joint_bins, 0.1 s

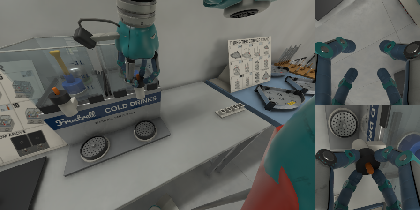R joints 62 48 -62 130 61 -101 142, 379 -175 982, 29 -7 -95, 56 -80 23, 26, tips 0 -22 123, 21 0 123, 0 18 121, -19 0 122. L joints 93 105 -122 135 -99 56 -44, 271 429 943, 1 0 -100, 0 -100 0, 45, tips 0 30 123, 29 0 123, 0 -29 123, -29 0 123. Torso joints 502. Base. Head -38 40. Camera 142 -52 1106, 60 -47 -64, -62 -79 0

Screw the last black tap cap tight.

128 128 128 128 128 128 128 58 128 127 128 130 128 128 128 129 128 126 128 128 128 128 128 128 128 128 128 93 128 128 128 128 128 128 128 128 128 128 128 128 128 128 128 128 128 128
